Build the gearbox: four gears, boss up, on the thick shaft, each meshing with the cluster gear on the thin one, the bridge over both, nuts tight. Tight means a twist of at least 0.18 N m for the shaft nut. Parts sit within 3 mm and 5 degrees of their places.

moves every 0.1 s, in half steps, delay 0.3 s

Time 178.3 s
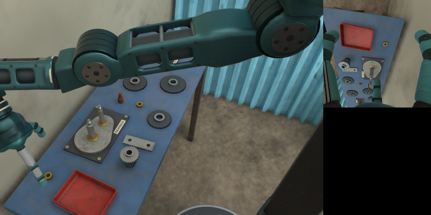C547 R419661352500600500428500570148t500416653i573542653m427542653e472593366

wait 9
R500502500499498502500
R495514496501484508500t500506500i495497500m505497500
R488528493502470517500t500512500i490494500m510494500
R478534492504458524500i490494500m510494500
R471534497504450527500t500509500i491495500m509495500
R470530502507444529500t500506500i491495500m509495500
R471528505510438529500t500505500i491495500m509495500
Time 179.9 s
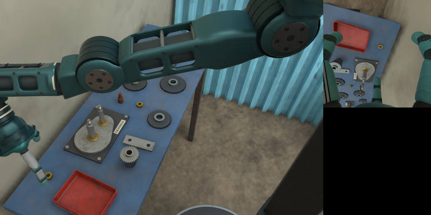C547 R417666351490599500417491556131t500426653i564537653m436537653e473597364

R478526508514436524500t500505500i491495500m509495500
R481520511515436520500t500507500i491495500m509495500
R493520512517434514500t500508500i490494500m510495500
R499518514519434508500t500508500i490494500m510494500
R506516515522434502500t500508500i490494500m510494500
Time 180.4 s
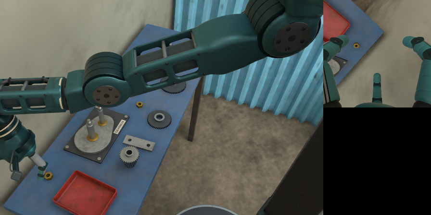C547 R410672352469595497405469504106t500435653i552530653m448530653e476605361

R510512516521434499500t500508499i490494495m510494495
R519512515521434493500t500508499i490494490m510494490
R524512514522434489500t500508500i490494487m510494487
R528510513521434486500t500511496i496498493m504498493
R535510510519436482500t500512492i496498493m504498493
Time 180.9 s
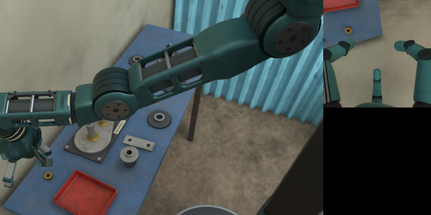C547 R411676356470595494421472446073t500448652i536521649m464521649e480612359

R543510507518436478500t500511489i498499495m503499495
R550510502516436477500t500508490
R555510495512436476500t500504494
R556508488509436476500t500503496
R541508481505434484500i499500500
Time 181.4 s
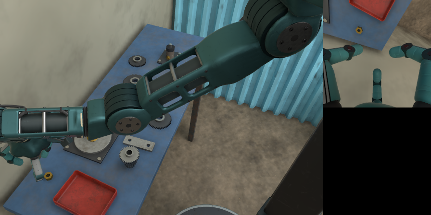C547 R421679358488599498462493408051t500464642i528516637m472516637e486621356

R523508478503432493500t500501502i496498499m503498499
R520504472501430498500t500499502i499500500m500500501
R528502468500430500500t500501499m501500500
R550498463500430500500t500501497m498501501
R568492463500432500500
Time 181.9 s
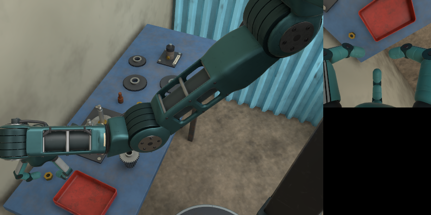C547 R431681354500600500520500402046t500466640i526515636m474515636e497633353

R595486468500442500500
R610484478499454502500t500500499
R607484491498470499500
R588486502498482499500
R550492504
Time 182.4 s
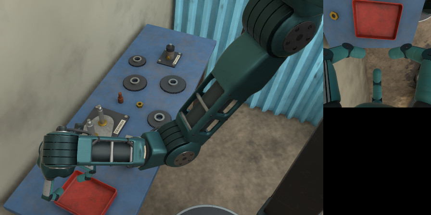C547 R450678345499600501568501427048t500468637i527516636m472516637e518648355

R519500502
hold
hold
hold
hold
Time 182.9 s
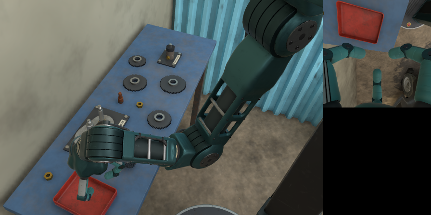C547 R462677346499600500574500432048t500468636i527516636m472516637e528652357

B500500498
B500500493
B500500486
B500500478
B500500470
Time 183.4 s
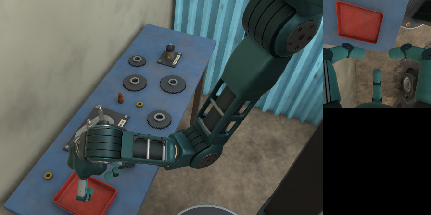C547 R462677346500600500573500432048t500468636i527516636m472516637e527652357

B500500462
B500500455
B500500448
R500500503 B500500442
B500500437
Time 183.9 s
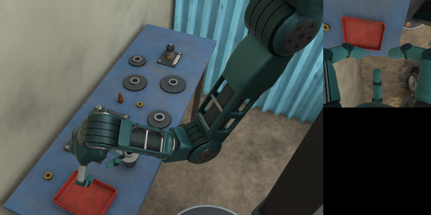C547 R462677358500600500565500424048t500468636i527516636m472516637e528652362

B500500432
B500500426
B500500422
B500500419
B500500416
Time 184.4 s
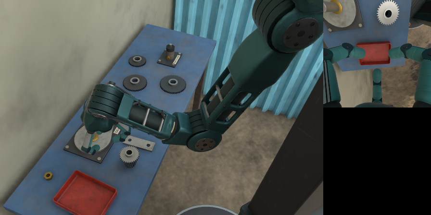C547 R465677383500600500546500411048t500468636i527516636m472516637e530652371

B500500413
B500500411
B500500410
B500500411
B500500411
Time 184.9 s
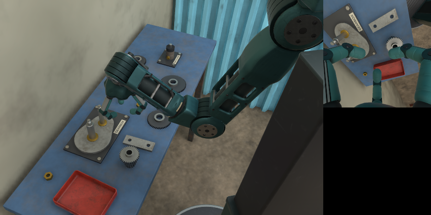C547 R478677413500600500517500401048t500468636i527516636m472516637e537652382

B500500412
B500500413
B500500416
B500500420
B500500424
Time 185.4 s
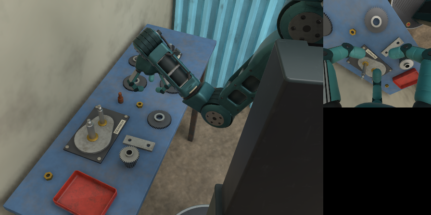C547 R500677438500600500486500401048t500468636i527516636m472516637e547652391

B500500428
B500500434
B500500440
B500500446
B500500452
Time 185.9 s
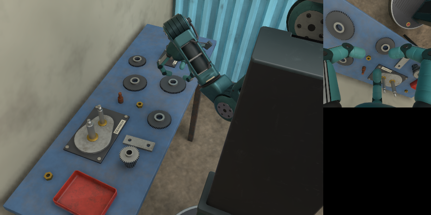C547 R525677453500600500460500408048t500468636i527516636m472516637e557652396

B500500458
B500500466
R498500499 B500500473
B500500482
B500500489
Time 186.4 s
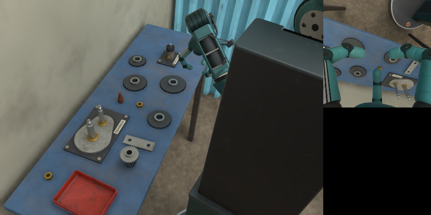C547 R542677459500600500446500416048t500468636i527516636m472516637e564652397

R497500500 B502500498
B508500510
B519500526
B531501542
B541502555
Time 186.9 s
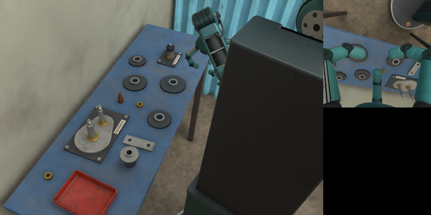C547 R545677461500600500443500418048t500468636i527516636m472516637e565652398

R504502508 B549503565
B556504571
R497500500 B560504576
B560504577
B558504575
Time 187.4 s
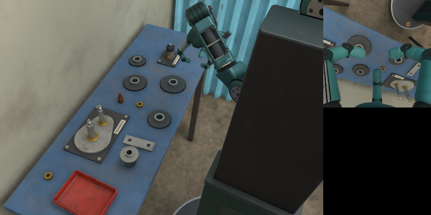C547 R536677472500600500461500408048t500468636i527516636m472516637e568652415

B555504571
B549503562
R498500499 B540502550
B529501537
B518501523
